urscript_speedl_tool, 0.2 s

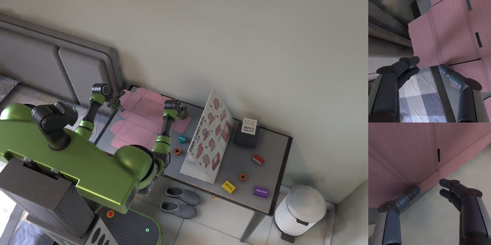R -14 1593 1144, -7 70 71, -70 -54 47, 38, tips 0 -27 145, 12 28 147, -12 28 147. L -383 1597 1182, 2 85 53, 63 40 -66, 38, tips 0 27 145, 12 -28 146, -12 -28 146. Base. Camera 1633, 1 84 55, 100 -1 0

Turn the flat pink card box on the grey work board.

speedl(in_tool([0.142, 0.013, -0.081, -0.03, 0.04, -0.07]), a=5) # right
rq_move(174) # right
set_thumb([0.000, 0.000, 0.000]) # right
set_index([0.000, 0.000, 0.000]) # right
set_middle([0.000, 0.000, 0.000]) # right
speedl(in_tool([-0.043, -0.072, 0.024, 0.08, -0.06, -0.14]), a=5) # left
rq_move(173) # left
set_thumb([0.000, 0.000, 0.000]) # left
set_index([0.000, 0.000, 0.000]) # left
set_middle([0.000, 0.000, 0.000]) # left
set_base([0.000, 0.000, 0.00])
